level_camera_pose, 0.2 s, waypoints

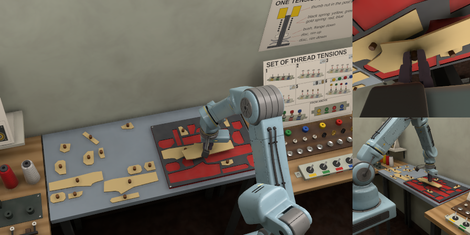R 181 1284 896, 0 100 0, 100 0 4, 10. Base. Camera 1343, 4 78 63, 100 -5 0
R545821474500600500600500504010 B500500500

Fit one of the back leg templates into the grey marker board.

R559822475500600500600500504000
